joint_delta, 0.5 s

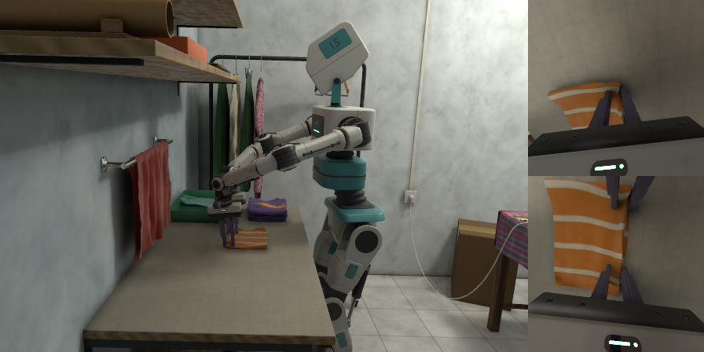R joints 70 4 -98 54 -92 67 -28, 504 14 736, -8 15 -99, 97 -19 -11, 24. L joints 75 20 -105 58 -85 70 117, 526 155 735, -12 -4 -99, 98 -19 -11, 23. Torso joints 373. Base. Camera 592 1750 1349, -12 -97 -20, -99 12 3

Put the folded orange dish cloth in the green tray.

R495503499512501500509485 L498516496530496495514485 B500500500
